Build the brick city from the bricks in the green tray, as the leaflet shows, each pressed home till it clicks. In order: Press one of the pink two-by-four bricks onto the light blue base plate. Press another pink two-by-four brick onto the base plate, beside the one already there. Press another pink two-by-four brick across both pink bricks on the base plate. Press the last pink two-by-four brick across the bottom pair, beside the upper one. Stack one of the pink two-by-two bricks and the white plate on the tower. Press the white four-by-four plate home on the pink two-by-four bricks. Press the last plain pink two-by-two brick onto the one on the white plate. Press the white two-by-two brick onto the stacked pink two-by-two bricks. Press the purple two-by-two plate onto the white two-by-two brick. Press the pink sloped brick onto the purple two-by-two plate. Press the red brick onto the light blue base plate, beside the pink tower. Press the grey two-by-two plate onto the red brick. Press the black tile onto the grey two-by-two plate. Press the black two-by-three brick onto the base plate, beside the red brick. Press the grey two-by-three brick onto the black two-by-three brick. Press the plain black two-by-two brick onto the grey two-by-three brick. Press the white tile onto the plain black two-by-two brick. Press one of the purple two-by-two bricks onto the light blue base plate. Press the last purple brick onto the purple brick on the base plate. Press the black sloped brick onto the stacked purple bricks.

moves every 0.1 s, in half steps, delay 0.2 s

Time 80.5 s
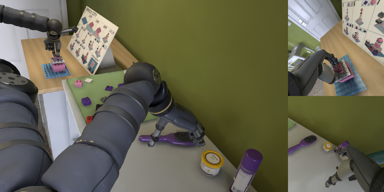C534 R529613365500600500596500526096t515488623i521606624m504606625r487607622l472604602e476570283 L398654559500600500546500411025t514474624i523434625m505434625r490457556l478458551e335585514

hold
L503506501503502501500
L503512501503504501500
L500512500
L500506500
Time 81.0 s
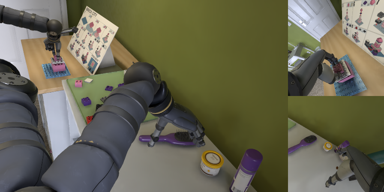C534 R529613365500600500596500526096t515488623i521606624m504606625r487607622l472604602e476570283 L398655559499600501545501411025t514474624i523434625m505434625r490457556l478458551e335585514

L500504500500498500500
L502502499500496500500
L503500501500498500500t504460483m501518493
L501500504500504500500
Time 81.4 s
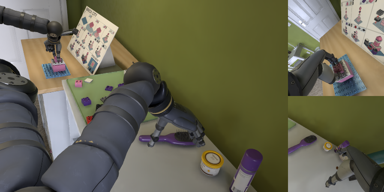C534 R529613365500600500596500526096t515488623i521606624m504606625r487607622l472604602e476570283 L399656559499600501546501411025t514474624i523435625m505434625r490457556l478458551e336586515

L499500503500506500500
L496502501500506500500
L495502498500502500500
L496502495500496500500
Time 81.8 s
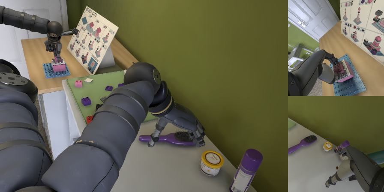C534 R529613365500600500596500526096t515488623i521606624m504606625r487607622l472604602e476570283 L399656560499600501544501410025t514474624i523435625m507434625r490457556l478458551e335586514

L500502496500492500500
L506502498500494500500
L504502500498500501500
L503502503498504501500t507460482m498520491
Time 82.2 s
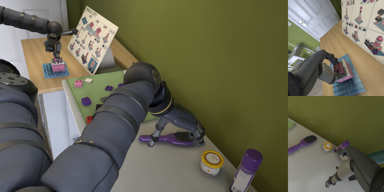C534 R529613365500600500596500526096t515488623i521606624m504606625r487607622l472604602e476570283 L398656559499600501546501411025t512474624i524435625m507433626r490457556l478458551e335586514

L501502504500506500500
L499502503499506498500
L496504501499502498500
L498508501500498500500
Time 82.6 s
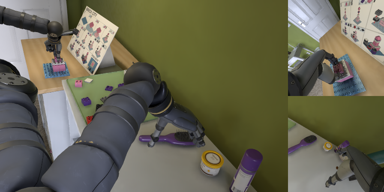C534 R529613365500600500596500526096t515488623i521606624m504606625r487607622l472604602e476570283 L399656559499600501544501410025t513474624i523435625m507434625r490457556l478458551e336586515

L498512501
L498518501500498500500
L498522501t508460483
L498526501
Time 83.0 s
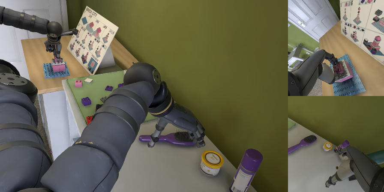C534 R529613365500600501596500526096t515488623i521606624m504606625r487607622l472604602e476570283 L399656559500600501544501410025t513474624i523435625m506434625r490457556l478458551e335586514

hold
Lt507460482
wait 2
L496528501494500500500t506467487i498518494m499516493
L496532501491500499500t505474492i498514496m499512495
L496540501490500497500t504481495i499510497m499509497
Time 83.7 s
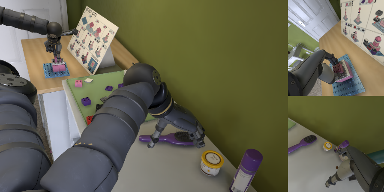C534 R529613364500600501596500526096t515488623i521606624m504606625r487607622l472604602e476570283 L399657560500600502545502410025t513474624i523435625m506434625r490457556l478458551e335587514

L496546501490500497500t504484497i499508498m500507499
L496544500t504487497i499507498m500506499
L497544499495500504500t503494499i500503500m500502500r500499499
L499542496503500508500r500500501e517504505
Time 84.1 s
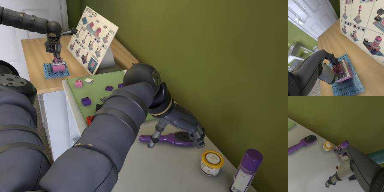C534 R529613364500600501596500526096t515488623i521606624m504606625r487607622l472604602e476570283 L399657560503600498545497411026t512476624i523436625m506434624r490457556l478458551e335587514

L500542494510500509500r500501502l500501501
L500542494515500512500l501501502
L500540494515500512500
L497540497508500510500r500500501
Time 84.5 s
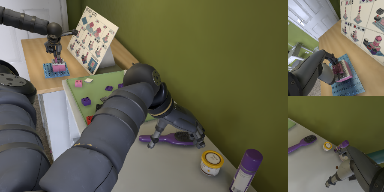C534 R529613364500600501596500526096t515488623i521606624m504606625r487607622l472604602e476570283 L399658560501600503545502411027t512476623i524435625m506433625r490457557l478458551e336586515

L496540501t503496501l500500501
L495534504495500504500
L495526504492500501500
L496520506491500499500
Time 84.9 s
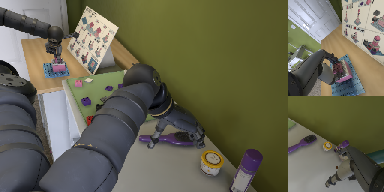C534 R529613364500600501596500526096t515488623i521606624m504606625r487607622l472604602e476570283 L399658559497600509545509411028t512474622i524431626m506430626r490458558l479459553e338587515

L495514504491500499500
hold
L498512501498500501500
hold
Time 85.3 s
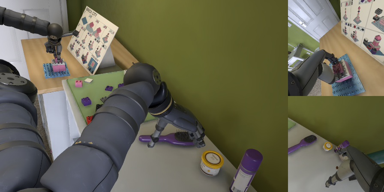C534 R529613365500600501596500526096t515488623i521606624m504606625r487607622l472604602e476570283 L399658559500600502545502411028t513475624i524434626m506432625r490458558l478459553e336586515

hold
L499506498498508501500t501496499i499503499m500502499
L499500496497516499500t500498500i500501500m500501500
L493494494500512500500t499501500i500499500m500499500
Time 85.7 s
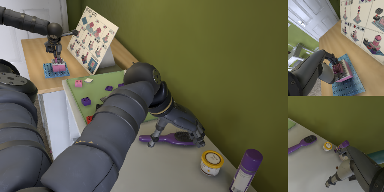C534 R529612365500600501596500526096t515488623i521606624m504606625r487607622l472604602e476570283 L399658559500600501544501410028t513476624i524434626m506432625r490458558l478459553e336586515

L486492490503504501500t499502500i500498500m500497500
L484494491505502502500t500503500i500497500m500496500
L485504493i500497500
L490520495t500501500i500495500r500501501l500500501
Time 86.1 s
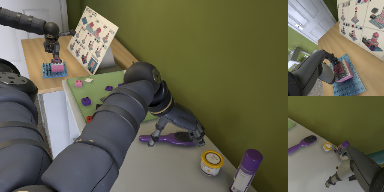C534 R529612365500600500596500526096t515488623i521606624m504606625r487607622l472604602e476570283 L397656558499600502538502407032t513478624i524432626m506430625r490458558l478459553e332586513

L496530500t501499500r500502504l500500503
L497534499i500498500r500501504
L497540499t502498500r500501504
L498542501m500499501l500500501
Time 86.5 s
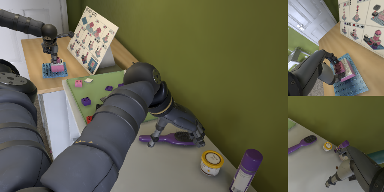C534 R529612364500600501596500526096t515488623i521606624m504606625r487607622l472604602e476570283 L395658557499600504537504407037t513480624i524427626m506428624r490459562l478459556e331586513

L496536501l500501501
L496524501t503498500i499504499r500500502l501502503
L497508503t503495500i499505499m500501501r500500499l501501501
L499496503r500500498l501500498
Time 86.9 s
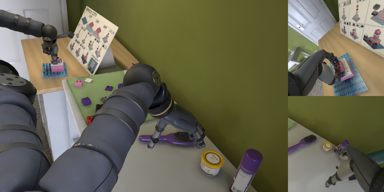C534 R529613364500600501596500526096t515488623i521606624m504606625r487607622l472604602e476570283 L395658557499600504537504407037t513479624i524427626m506427624r490460564l478460557e331587513

L506486504
L522484509502498499500r500500497e522488509
L539490513t500502500i500497500m500499500r500500502l500501504e539492513
L539500513t500504501r500501503
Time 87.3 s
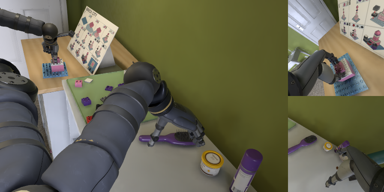C534 R529612365500600500596500526096t515488623i521606624m504606625r487607622l472604602e476570283 L396657558499600503537503407031t515476624i523431625m506428625r490460562l479460556e331586513

L525510510i501496501
L511520507t500501500i500499500r500500502
L501528502
L497530499
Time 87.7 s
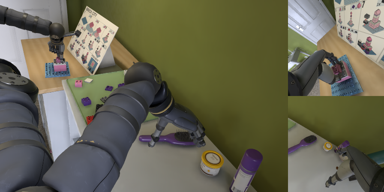C534 R530613365500600500596500526096t515488623i521606624m504606625r487607622l472604602e476570283 L403657560499600503538503407037t515479625i524427626m506427625r490461565l479461560e338586515

L499536498m501500502
L498538501m501501502
L498534501t500497501m501502502
L497522499
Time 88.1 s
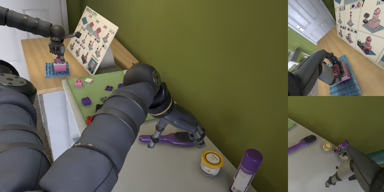C534 R529613364500600501596500526096t515488623i521606624m504606625r487607622l472604602e476570283 L403659561499600505538505408039t515481624i523427625m506427623r490460565l479461560e339587515

L497506499i501501500
L496496500496502500500t500496500m500501503
L490488497496502500500
L481490494493500498500
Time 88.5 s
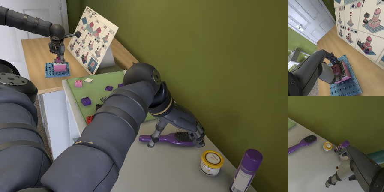C534 R529613365500600500596500526096t515488623i521606624m504606625r487607622l472604602e476570283 L403658561499600503538503407037t515480625i524428625m507428625r490460565l479461560e338587515

L476500492492500496500t500499499m500500499
L482518496492500495500t500501500i499500500
L492530501492500496500t500502500m500499499
L497534499
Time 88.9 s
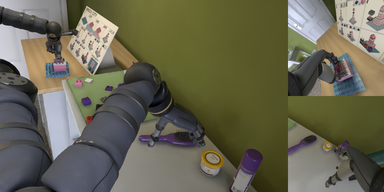C534 R529612365500600500596500526096t515488623i521606624m504606625r487607622l472604602e476570283 L399657559501600499538498407033t515477624i524428625m506429626r490460565l479461560e334586514

L499540496t500501500i500498501m500497501
L500540494507500506500
L501540491517500511500i500498501m500496501e519506506
L498540494512502510500i500498501m500497501e517506505
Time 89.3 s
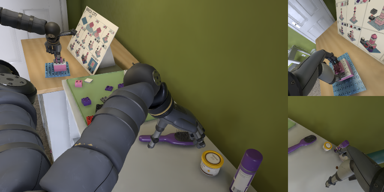C534 R529613364500600501596500526096t515488623i521606624m504606625r487607622l472604602e476570283 L399658560503600500538499408034t515478624i523429625m506430624r490460565l479461560e333587514

Lt501505501i500499500
L491544505492500503500t502507502i500501500
L490546508487500500500m500501500
L491546505492500501500t503507503m500501500
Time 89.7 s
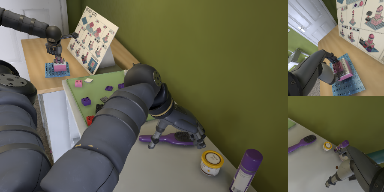C534 R529613364500600501596500526096t515488623i521606624m504606625r487607622l472604602e476570283 L400658558499600507537506407033t513474622i524426626m506425626r490460565l479461560e335586514

L492544501t504507503m500500501
L493536498t504508503
L492524501497500503500
L492516501t504510502
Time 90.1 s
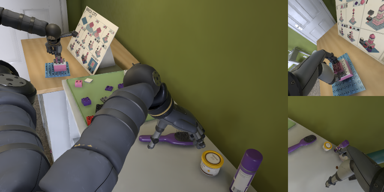C534 R529613364500600501596500526096t515488623i521606624m504606625r487607622l472604602e476570283 L400658559501600503537502407033t513476623i524428625m506427625r490460565l479461560e335586514

L496510500499500503500t504510502
hold
Lt502508501
Lt498499499
